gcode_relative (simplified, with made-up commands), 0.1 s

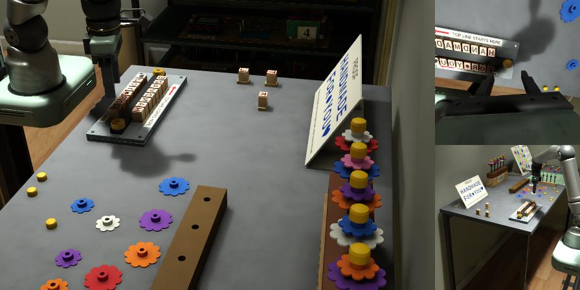R 426 -300 133, 0 0 -100, 26 -97 0, 60. Base. Camera 927 -1307 668, -22 82 -53, 97 24 -3

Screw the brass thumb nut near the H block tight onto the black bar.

M2
